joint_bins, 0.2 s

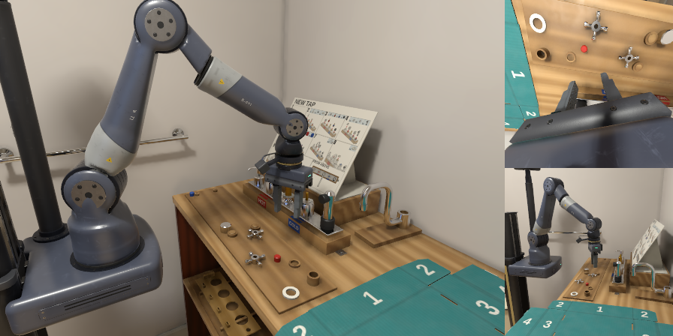R joints 19 33 89 0 57 -43, 480 -141 138, 0 0 -100, -42 91 0, 46. Torso joints 550. Base. Camera 51 -730 510, 46 82 -34, 87 -49 -1

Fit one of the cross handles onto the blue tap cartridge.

133 122 156 128 106 96 107 128 128 128 128
